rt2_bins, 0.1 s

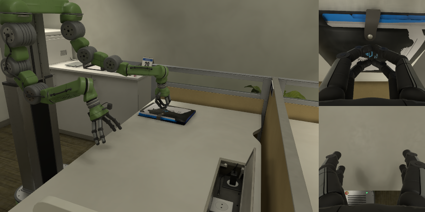R 561 -206 107, 47 0 -88, 0 -100 0, 126, tips 18 -74 147, 18 74 147, -18 74 146, -18 -74 146. L 641 346 75, 2 25 -97, -100 7 0, 0, tips 18 8 145, 18 -6 144, -18 -7 145, -18 7 145. Base. Camera 1130 -1113 653, -31 88 -35, 94 35 3

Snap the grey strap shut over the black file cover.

0 128 128 128 128 128 128 0 128 128 128 128 128 128 128 128 128 128 128 128 120 120 141 128 128 128 226 128 123 128 128 132 128 128 132 128 128 124 128 128 128 128
